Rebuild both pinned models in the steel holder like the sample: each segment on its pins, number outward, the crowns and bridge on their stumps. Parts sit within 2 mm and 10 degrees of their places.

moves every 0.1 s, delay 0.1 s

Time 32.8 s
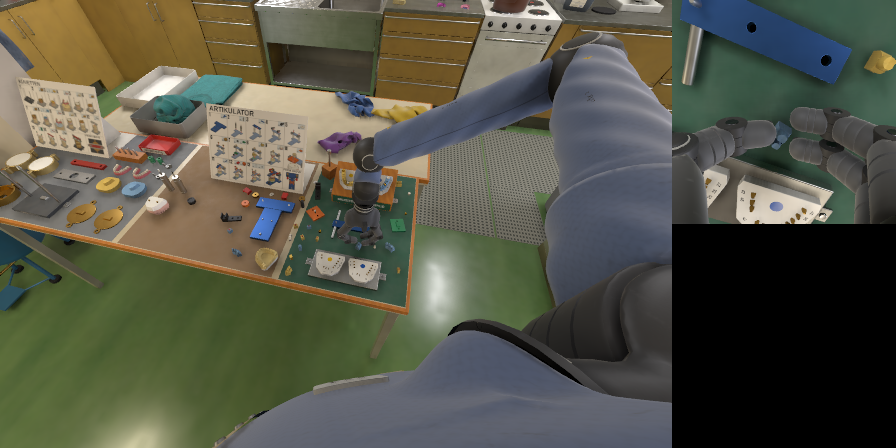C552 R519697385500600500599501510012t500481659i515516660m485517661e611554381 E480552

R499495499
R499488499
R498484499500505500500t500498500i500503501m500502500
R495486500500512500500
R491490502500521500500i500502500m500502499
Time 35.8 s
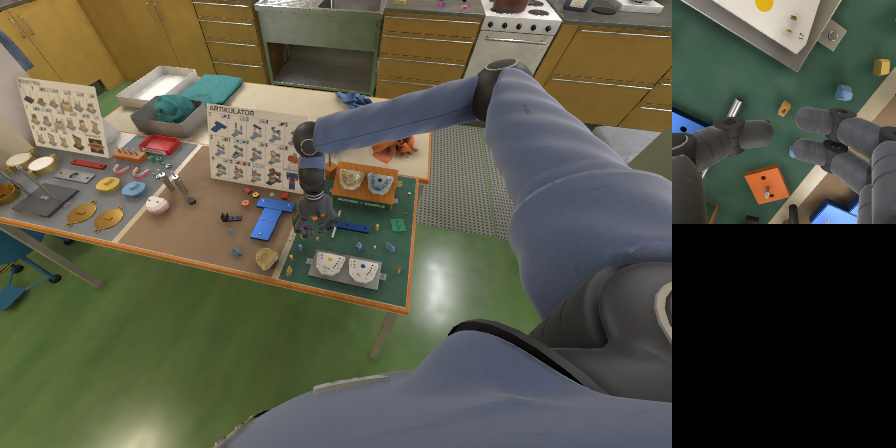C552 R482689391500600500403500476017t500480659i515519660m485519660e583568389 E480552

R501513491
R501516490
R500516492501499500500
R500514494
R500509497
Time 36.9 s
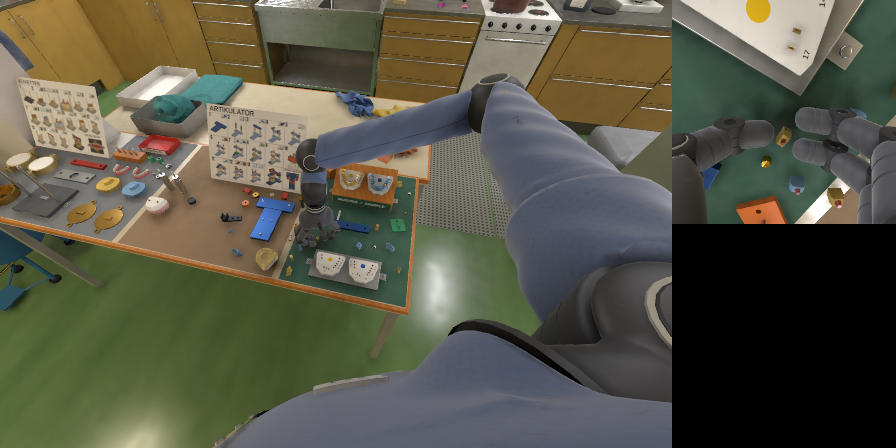C552 R483699387500600500403500475013t500482659i515517660m485517660e583574389 E480552

Rt500504500i500495500m500495500
Rt500503500i500495500m500495500
Rt500503500i500495500m500495500
Rt500504500i500495500m500495500
Rt500500499i500501500m500499500
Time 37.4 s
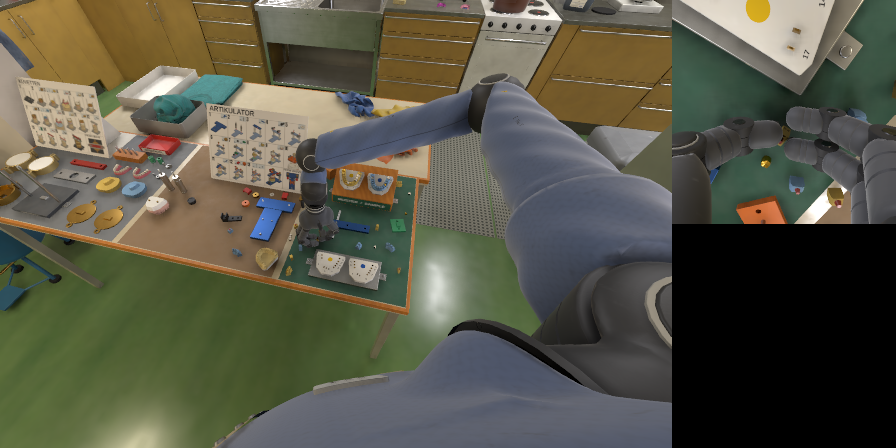C552 R483699387500600500403500475000t500487659i515510660m485511660e583574389 E480552

Rt500501498i500500499m500498498
Rt500502498i500500499
Rm500498498
Ri500498500m500497499
hold
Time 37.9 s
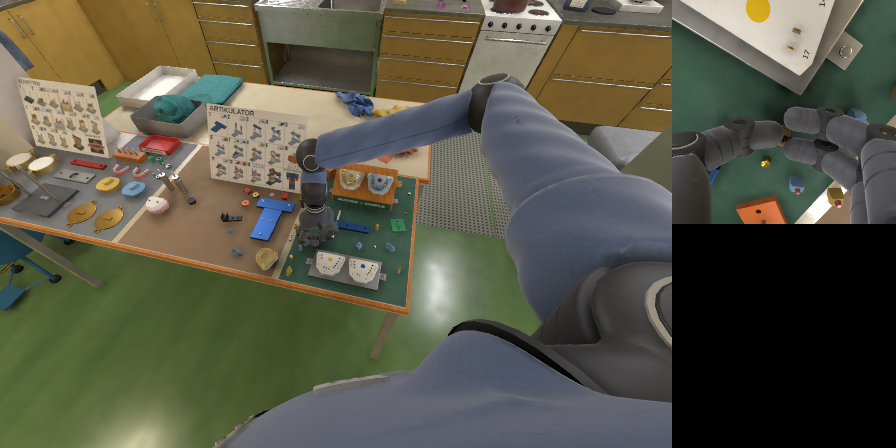C552 R483699387500600500403500475000t500488658i515509659m485511660e583574388 E480552

hold
R501489497500497500500m500496498
R503480493500493500500t500503499
R509475484500482500500
R515475475500471500500e515480499
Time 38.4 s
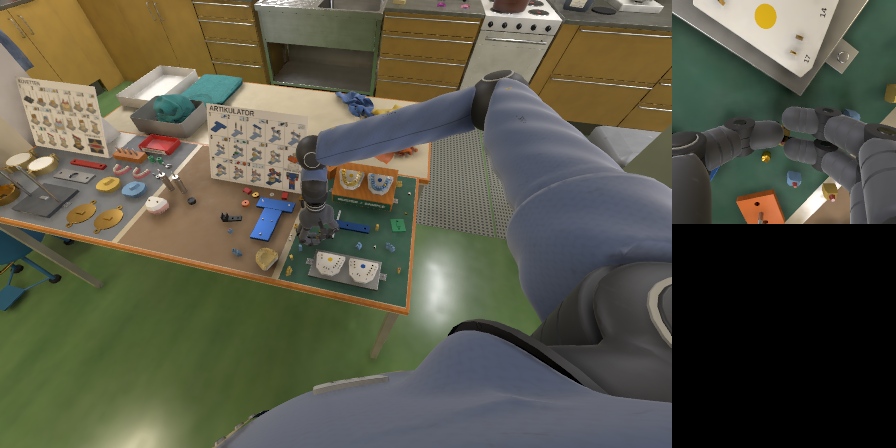C552 R484694385499600500406500467000t500488659i515508659m485511661e586570388 E480552

R519479470501464500500e518483497
R521486467501461500500e519490495
R521493466500460499500e518492496
R520497468500460499500
R518498472500465500500
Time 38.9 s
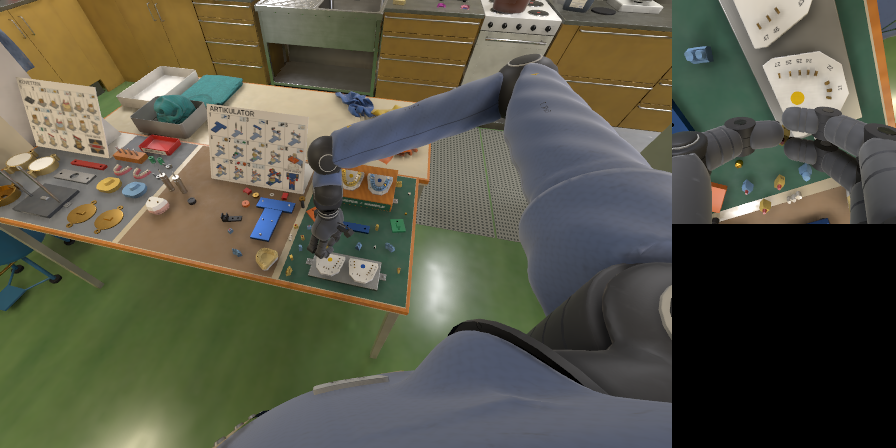C552 R495686369499600501450501413000t500488659i515508659m485511661e594564387 E480552

R514500477499471500500
R510506485499481499500
R504511491500490499500
R501508496
hold
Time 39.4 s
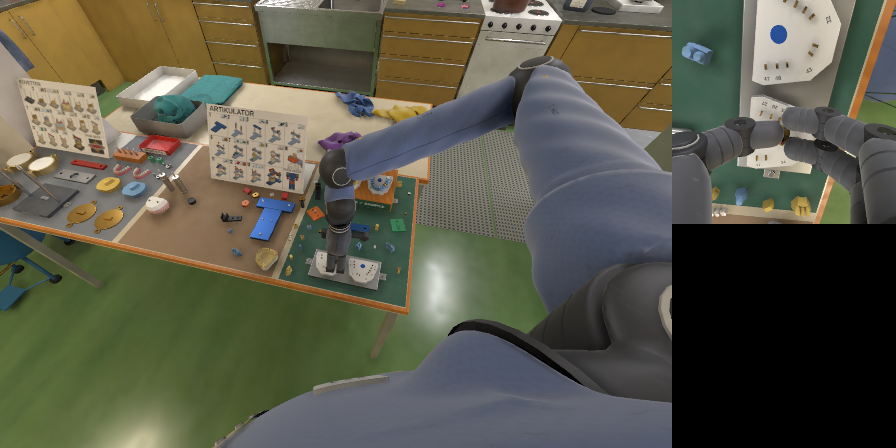C552 R500690360499600500487500401000t500488659i515508659m485511661e597566386 E480552

hold
hold
R499503497499501501500
R498507496499502501500
R499506497
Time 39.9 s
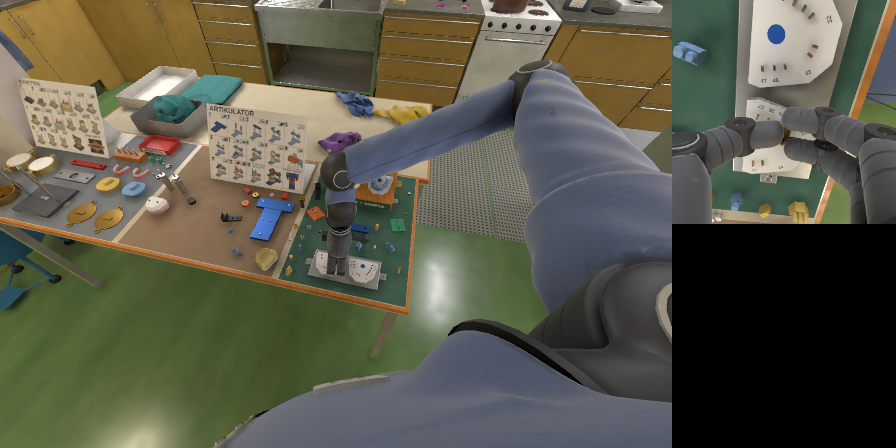C552 R500692360499600499485499401000t500488659i515508659m485511661e598568385 E480552

R499503498
hold
hold
R499499498
Rm500495497
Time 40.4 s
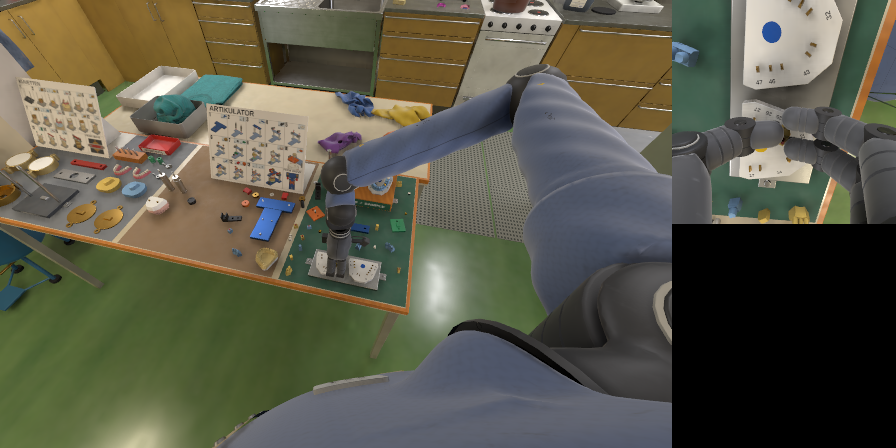C552 R500693360499600499485499401000t500488659i515508659m485511661e598569385 E480552

R499500498t500502499
Rt500501499m500496497
R500500499t500501500
Rm500496498
hold
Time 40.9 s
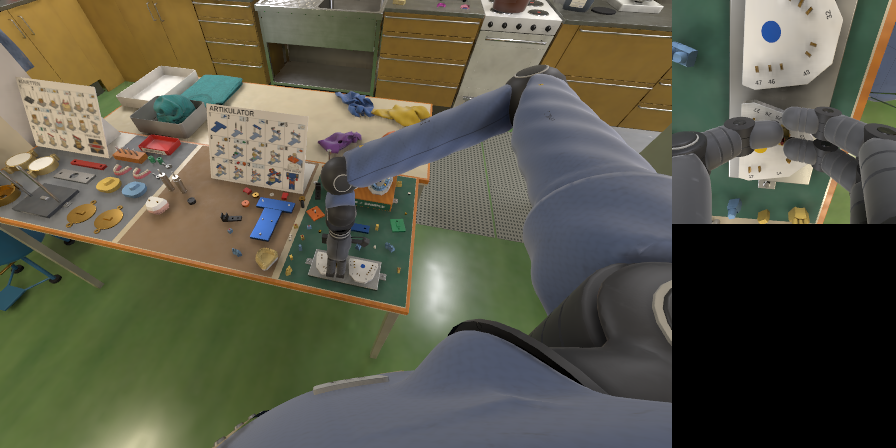C552 R500693360499600499485499401000t500487659i515508659m485510660e598569385 E480552

R499499499
R499501499e501498500
R499502498
R499501499
hold
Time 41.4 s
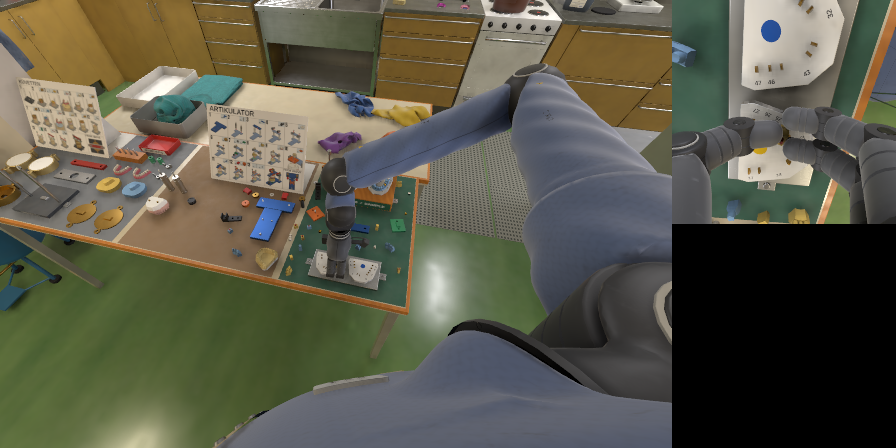C552 R500694360499600499485499401000t500487660i515508659m485510660e597568385 E480552

hold
Rt500502499m500498499
Rt500501500m500499500
Rt500499500i500501500m500501500
Rt500497500i500503500m500502500
Rt500496500i500504500m500504500
Rt500495500i500505500m500505500
Ri500507500m500505500
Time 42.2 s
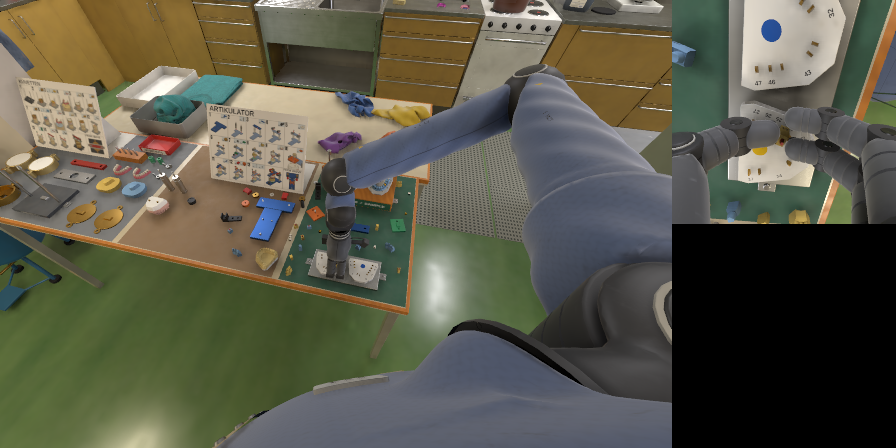C552 R500694360499600499485499401007t500483660i515511659m485514660e597569385 E480552

Rt500498499i500505501
Ri500504501
hold
hold
R499492498
R497485499500499500500t500496500i500504500m500504500
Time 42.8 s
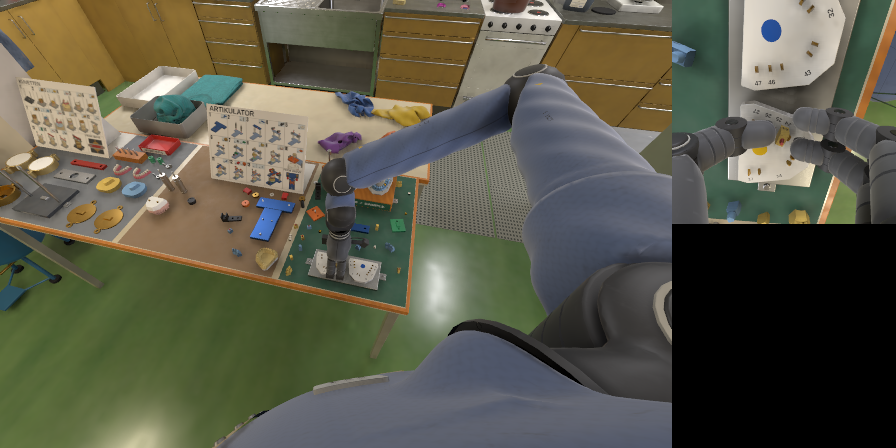C552 R500694360499600499485499401013t500481658i515517660m485517660e597568385 E480552

R489481503499492498500t500494500i500506500m500506500
R478481506499483496500
R465486510498474494500
R456491513498468492500e432488517
R453496514499465491500e423487515
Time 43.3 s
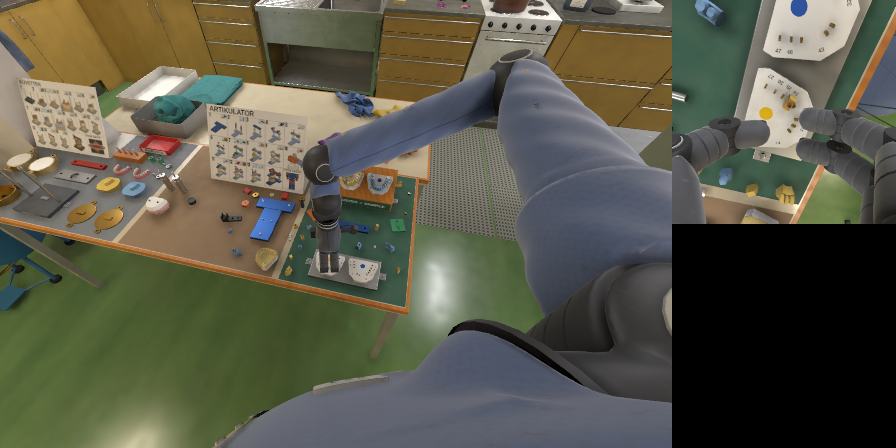C552 R489686364505600497515497401024t500476658i515523660m485523660e576562392 E480552

R452498515501464492500e423488510
R455502513502466493500
R460505511503470493500
R470509508503477495500e445491498
R480510505503485497500e459486497
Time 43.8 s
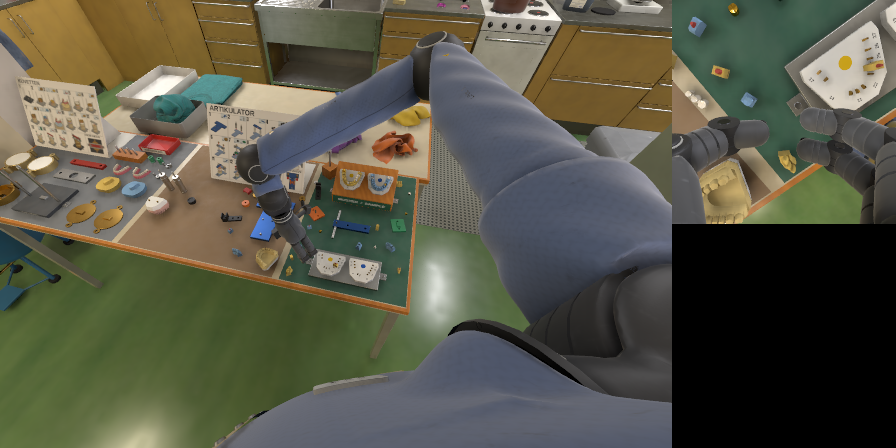C552 R466687371519598506569491428025t500476658i515523660m485523660e539556394 E480552

R491506502502493499500e479491498
Re495497500
R500500498
hold
hold
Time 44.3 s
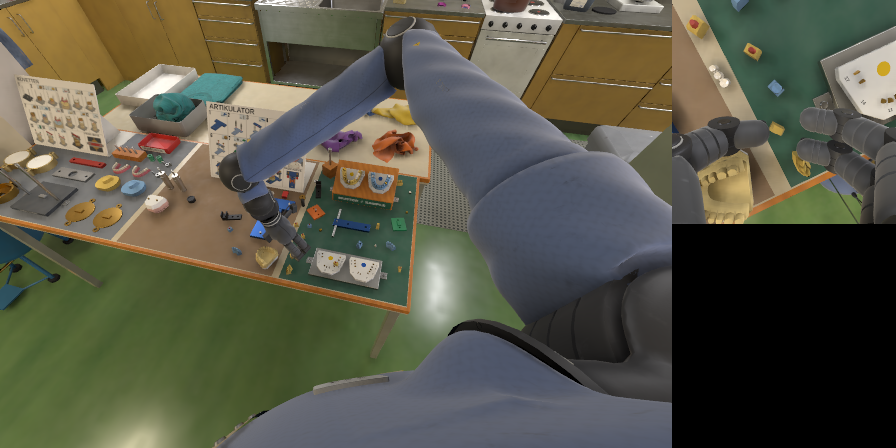C552 R463688373521597510575491435025t500476658i515523660m485523660e533551393 E480552

hold
R499500499
R499500499
hold
hold
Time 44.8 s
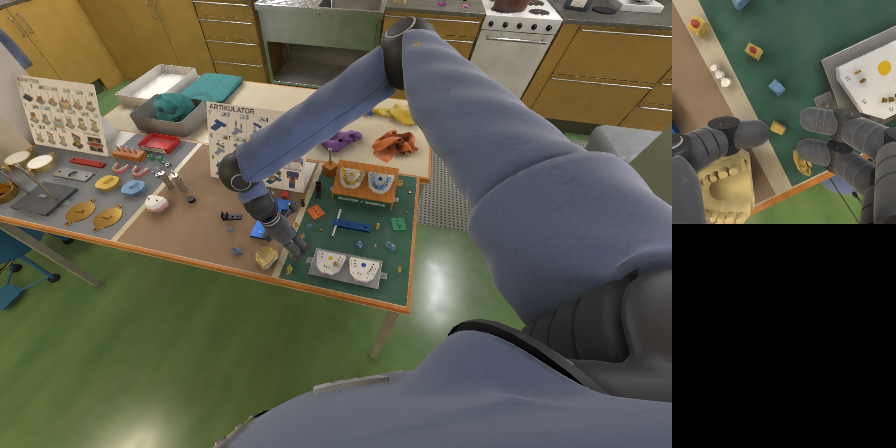C552 R463689373521597510575491435025t500476658i515523660m485523660e533552393 E480552

R499506499500499500500e494497500
R498514499e488495498
R498518498e490501499
R499518498
R500515498500499500500
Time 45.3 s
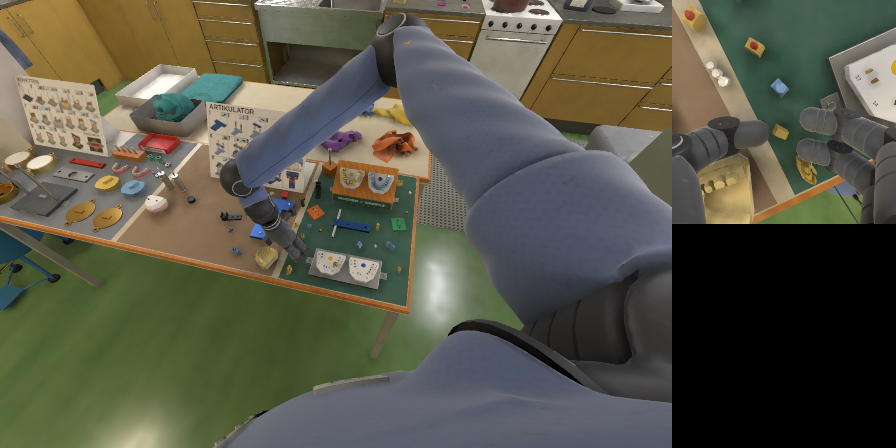C552 R462694373521597510576491435025t500476658i515523660m485523660e529551393 E480552

R500507500
R500505499
hold
hold
Rt500506500i500495500m500495500
hold
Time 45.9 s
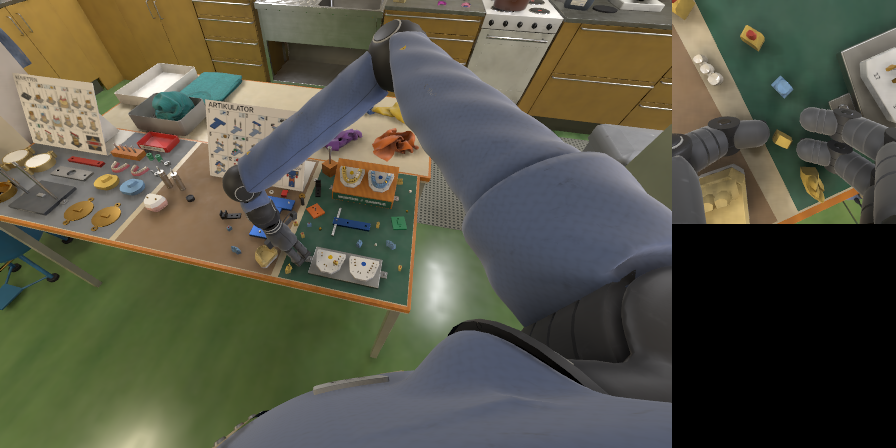C552 R463697373520597510576491436024t500476658i515523660m485523660e528552393 E480552

Rt500505500i500495500m500495500
Rt500503500i500495500m500495500
Rt500502500i500495500m500495500
Rt500503500i500495500m500495500
Rt500499500i500495500m500501500
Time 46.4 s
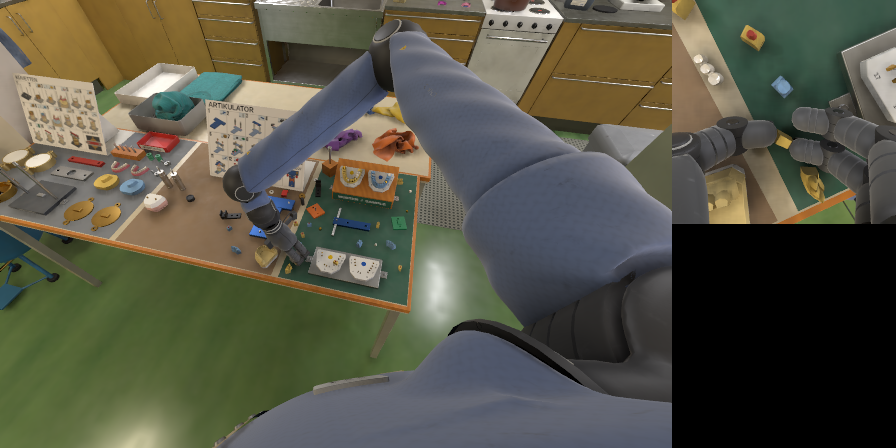C552 R462697373520597510576491436010t500482659i515515660m485515660e528552393 E480552

Rt500498500i500495500m500501500
Ri500495500
Rt500501500i500500499m500499500
Rt500504499i500500499m500497500
Rm500498500
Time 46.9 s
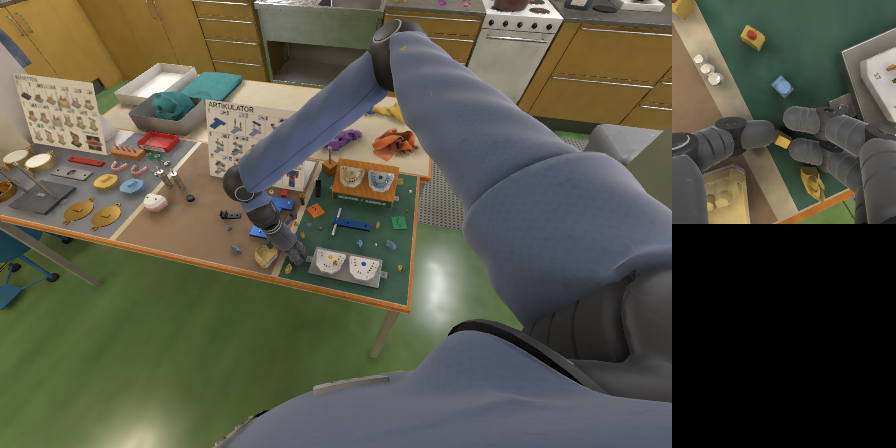C552 R463697373520597510576491436008t500482659i515509660m485516660e528552393 E480552

hold
Rm500498499
hold
hold
hold
